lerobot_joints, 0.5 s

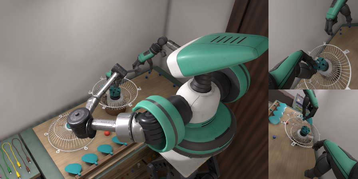R joints 43 42 -32 87 77 -76 -37, 529 -207 233, 0 1 -100, 50 87 1, 78, tips 15 0 124, 23 93 125, 6 93 125, -10 40 65, -22 39 59. L joints 68 36 -75 108 42 -69 51, 499 21 252, 6 -2 -100, -93 36 -6, 0, tips 14 -40 124, 24 -55 127, 6 -51 124, -10 -43 56, -22 -42 51. Torso joints 399. Base. Camera -349 637 1159, 56 -49 -67, -64 -77 4
{"right_j1.pos": 42.7, "right_j2.pos": 42.1, "right_j3.pos": -31.8, "right_j4.pos": 87.3, "right_j5.pos": 76.9, "right_j6.pos": -76.4, "right_j7.pos": -37.4, "right_grip.pos": 82, "right_thumb_x.pos": 14.8, "right_thumb_y.pos": -0.2, "right_thumb_z.pos": 124.2, "right_index_x.pos": 23.5, "right_index_y.pos": 93.0, "right_index_z.pos": 125.2, "right_middle_x.pos": 6.2, "right_middle_y.pos": 93.3, "right_middle_z.pos": 125.2, "right_ring_x.pos": -9.7, "right_ring_y.pos": 40.1, "right_ring_z.pos": 65.5, "right_little_x.pos": -21.7, "right_little_y.pos": 38.9, "right_little_z.pos": 59.4, "left_j1.pos": 67.7, "left_j2.pos": 36.1, "left_j3.pos": -74.9, "left_j4.pos": 107.9, "left_j5.pos": 42.3, "left_j6.pos": -69.4, "left_j7.pos": 50.9, "left_grip.pos": 0, "left_thumb_x.pos": 14.3, "left_thumb_y.pos": -40.3, "left_thumb_z.pos": 124.2, "left_index_x.pos": 23.8, "left_index_y.pos": -54.9, "left_index_z.pos": 126.5, "left_middle_x.pos": 5.8, "left_middle_y.pos": -51.1, "left_middle_z.pos": 124.3, "left_ring_x.pos": -10.4, "left_ring_y.pos": -42.8, "left_ring_z.pos": 55.8, "left_little_x.pos": -21.7, "left_little_y.pos": -41.7, "left_little_z.pos": 50.5, "t1.pos": 398.6, "forward.pos": 0.0, "left.pos": 0.0, "turn_left.pos": 0.0}

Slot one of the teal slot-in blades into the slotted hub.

{"right_j1.pos": 42.7, "right_j2.pos": 42.1, "right_j3.pos": -31.8, "right_j4.pos": 87.4, "right_j5.pos": 77.0, "right_j6.pos": -76.4, "right_j7.pos": -37.3, "right_grip.pos": 82, "right_thumb_x.pos": 14.6, "right_thumb_y.pos": 0.0, "right_thumb_z.pos": 124.2, "right_index_x.pos": 23.4, "right_index_y.pos": 93.1, "right_index_z.pos": 125.2, "right_middle_x.pos": 6.2, "right_middle_y.pos": 93.7, "right_middle_z.pos": 125.2, "right_ring_x.pos": -9.7, "right_ring_y.pos": 40.2, "right_ring_z.pos": 65.0, "right_little_x.pos": -21.5, "right_little_y.pos": 38.9, "right_little_z.pos": 59.4, "left_j1.pos": 67.8, "left_j2.pos": 26.7, "left_j3.pos": -76.9, "left_j4.pos": 94.0, "left_j5.pos": 33.0, "left_j6.pos": -72.6, "left_j7.pos": 62.6, "left_grip.pos": 0, "left_thumb_x.pos": 19.3, "left_thumb_y.pos": -56.6, "left_thumb_z.pos": 118.2, "left_index_x.pos": 20.9, "left_index_y.pos": -39.7, "left_index_z.pos": 120.2, "left_middle_x.pos": 5.7, "left_middle_y.pos": -48.7, "left_middle_z.pos": 123.3, "left_ring_x.pos": -10.6, "left_ring_y.pos": -43.1, "left_ring_z.pos": 55.7, "left_little_x.pos": -21.0, "left_little_y.pos": -40.9, "left_little_z.pos": 51.1, "t1.pos": 398.4, "forward.pos": 0.0, "left.pos": -0.1, "turn_left.pos": 0.0}
